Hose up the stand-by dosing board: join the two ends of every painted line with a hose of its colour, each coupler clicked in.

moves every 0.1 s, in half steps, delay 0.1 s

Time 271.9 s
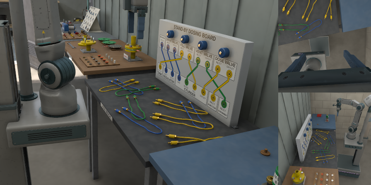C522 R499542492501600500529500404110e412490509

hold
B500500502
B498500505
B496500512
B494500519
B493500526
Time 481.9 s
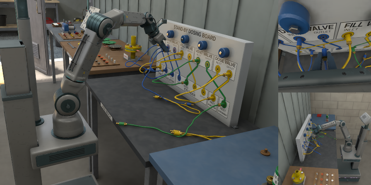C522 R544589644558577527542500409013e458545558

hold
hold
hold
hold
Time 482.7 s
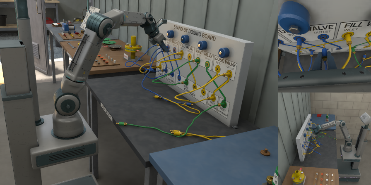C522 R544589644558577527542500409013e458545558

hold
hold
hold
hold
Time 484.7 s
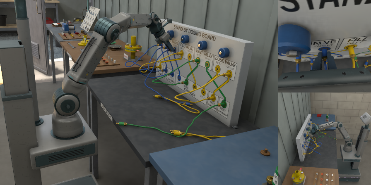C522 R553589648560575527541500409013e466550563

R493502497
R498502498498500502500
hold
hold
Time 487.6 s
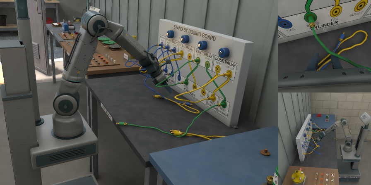C522 R552636598561578515523501403033e455542548

R595506452500518500500
R586502460500516500500
R556500473
R522500488
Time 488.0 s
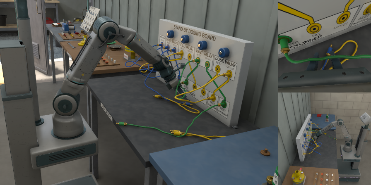C522 R570638588562578508511501401033e467548547

hold
R500498500
hold
hold
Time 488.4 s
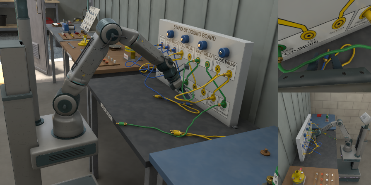C522 R573638586562578507509501400033e469549547

hold
R511522496500500498492
R521542490
R519550492
R507538497
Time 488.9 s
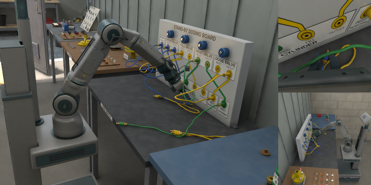C522 R575642586563578507510501400025e471550548

R498524500
R498516500500500498525
hold
hold
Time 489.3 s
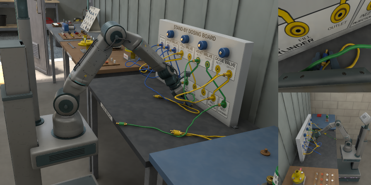C522 R576648585563577507509501400031e473552551

hold
R498502502500500502483
R487500505
R476500504
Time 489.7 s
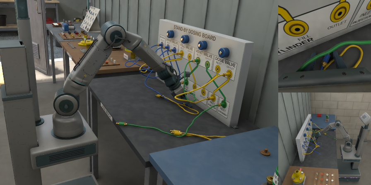C522 R575648585563577507510501400033e473552551

R480498504
hold
hold
R500500498
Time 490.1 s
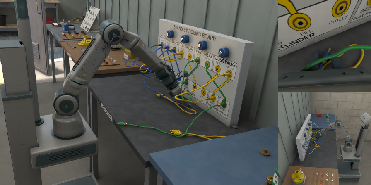C522 R572648586563577507510501400033e471551552

hold
hold
hold
hold
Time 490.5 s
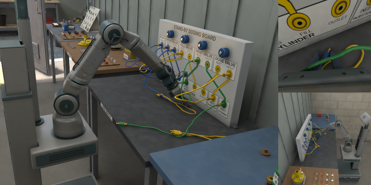C522 R572648586563578507510501400033e471551552

R500500500500502500500
R496500499500510500500e498500509
R494500499498518500500e495500517
R492500499498524500500
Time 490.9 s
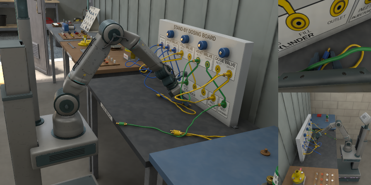C522 R572648585563578504505501400033e471551552

R492502499500524502500
R493502497
R498500498500506500500
hold
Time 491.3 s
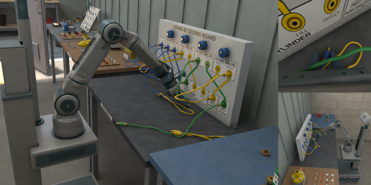C522 R570648585563578497493501400033e470551556

hold
R500502500
hold
hold
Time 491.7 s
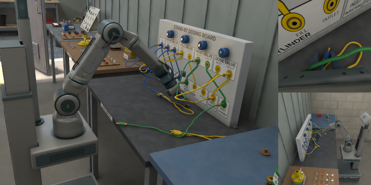C522 R570648585563578496493501400033e470551556

hold
R493502497498506500500
R489504494498512500500
hold
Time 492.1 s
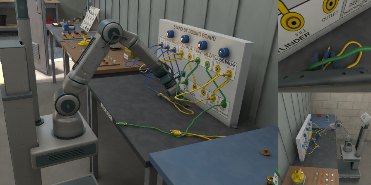C522 R570648585563578494490501400033e469551557

hold
R500502498500502500500
hold
hold
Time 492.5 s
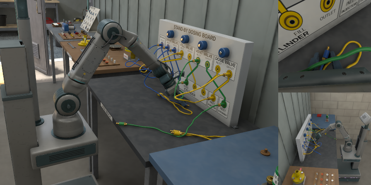C522 R569648584563577492487500401033e469550558

hold
R495504497500502500500
R493504495500504498500
R493504495
hold
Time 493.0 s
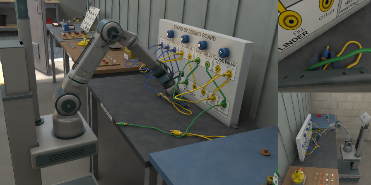C522 R568648584564577491486500401033e468550559

hold
hold
R498504500500500500467
R498504502
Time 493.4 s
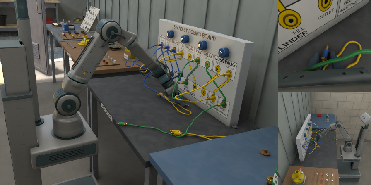C522 R568648584564576491486500401033e467550559

hold
hold
hold
hold
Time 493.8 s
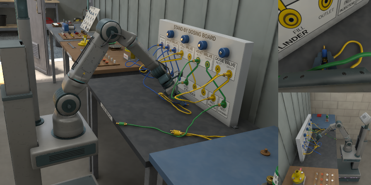C522 R568648584564576491486500401014e467550559

hold
hold
hold
hold
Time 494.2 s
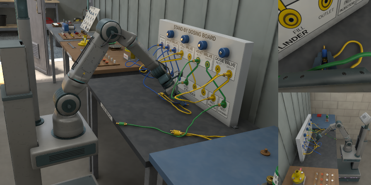C522 R568648584564576491486500401014e467550559

hold
R498462498
R491426496
R464416480500496500500
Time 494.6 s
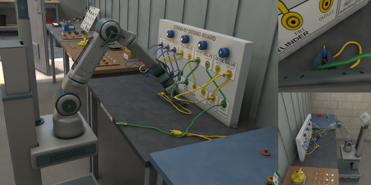C522 R567644584564576491486500401014e466549559

R435442465498492502500
R412474453500490502500
R401496447500490500500
R394512446500488500500
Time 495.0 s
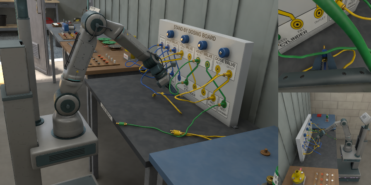C522 R554634577564577494491500400014e452541550

R393510451500488502500
R390500457500488502500
R391488469500486502500
R395464495500484500500
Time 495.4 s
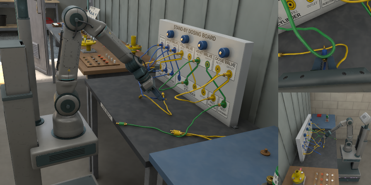C522 R532635568564577500500500400014e433536544

R408444517500482500500
R429424544498482502500
R446414559498484502500
R465410574500486502500
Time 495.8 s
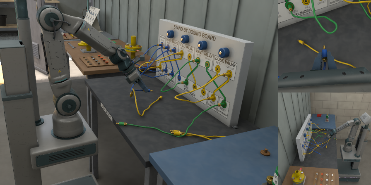C522 R514621574564577508512500401014e407537532

R479414581500486500500
R497426592500484500500
R513442601500482500500
R537474601500482500500
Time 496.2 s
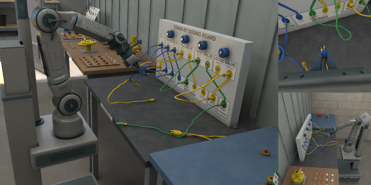C522 R511607589563577513521500402014e406537530

R556508595502482500500
R572540582502484500500
R576556571502486500500
R581564562500488500500
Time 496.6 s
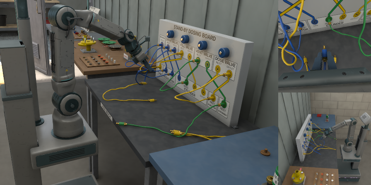C522 R523609607561577521532500405014e421535540

R582568558500488500500
R581562554502488500500
R583554552502490500500
R582538556
